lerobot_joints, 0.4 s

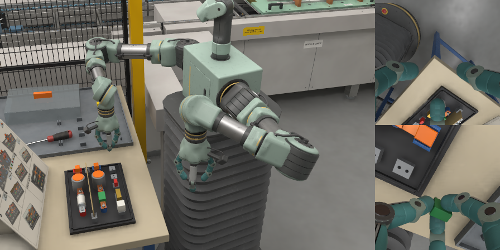R joints 87 39 -98 122 -129 100 -26, 405 -153 953, 0 -1 -100, -19 -98 1, 9, tips 0 -13 145, 12 6 146, -10 6 146. L joints 138 78 -112 131 -113 129 66, 303 371 1157, 0 0 -100, 51 86 0, 48, tips 0 32 146, 28 -16 146, -28 -16 147. Torso joints 428. Base. Camera 777 1275 2027, -37 -75 -56, -90 43 3
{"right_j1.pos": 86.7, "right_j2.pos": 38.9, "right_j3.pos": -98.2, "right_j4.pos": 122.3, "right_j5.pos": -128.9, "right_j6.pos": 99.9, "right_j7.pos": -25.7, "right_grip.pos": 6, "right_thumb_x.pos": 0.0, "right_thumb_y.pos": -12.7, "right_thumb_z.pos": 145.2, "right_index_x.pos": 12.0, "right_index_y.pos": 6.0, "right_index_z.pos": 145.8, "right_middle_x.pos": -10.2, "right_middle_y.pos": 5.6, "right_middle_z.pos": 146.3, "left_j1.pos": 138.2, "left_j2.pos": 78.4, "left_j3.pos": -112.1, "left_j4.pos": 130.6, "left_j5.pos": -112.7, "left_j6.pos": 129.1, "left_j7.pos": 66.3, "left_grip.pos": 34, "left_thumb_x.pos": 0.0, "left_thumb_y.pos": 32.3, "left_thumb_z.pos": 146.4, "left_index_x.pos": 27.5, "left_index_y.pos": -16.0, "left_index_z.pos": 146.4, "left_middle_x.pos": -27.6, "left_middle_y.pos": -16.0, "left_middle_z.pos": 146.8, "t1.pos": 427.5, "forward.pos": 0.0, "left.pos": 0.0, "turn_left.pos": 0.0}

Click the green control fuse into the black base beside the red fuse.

{"right_j1.pos": 84.4, "right_j2.pos": 21.7, "right_j3.pos": -97.2, "right_j4.pos": 110.8, "right_j5.pos": -129.7, "right_j6.pos": 100.7, "right_j7.pos": -19.8, "right_grip.pos": 0, "right_thumb_x.pos": 0.0, "right_thumb_y.pos": 0.1, "right_thumb_z.pos": 138.3, "right_index_x.pos": -7.8, "right_index_y.pos": -3.1, "right_index_z.pos": 132.9, "right_middle_x.pos": 9.7, "right_middle_y.pos": -4.6, "right_middle_z.pos": 133.3, "left_j1.pos": 138.2, "left_j2.pos": 78.4, "left_j3.pos": -112.0, "left_j4.pos": 130.7, "left_j5.pos": -112.6, "left_j6.pos": 129.1, "left_j7.pos": 66.4, "left_grip.pos": 34, "left_thumb_x.pos": 0.0, "left_thumb_y.pos": 32.3, "left_thumb_z.pos": 146.4, "left_index_x.pos": 27.6, "left_index_y.pos": -16.0, "left_index_z.pos": 146.3, "left_middle_x.pos": -27.6, "left_middle_y.pos": -16.0, "left_middle_z.pos": 146.7, "t1.pos": 427.5, "forward.pos": 0.0, "left.pos": 0.0, "turn_left.pos": 0.0}
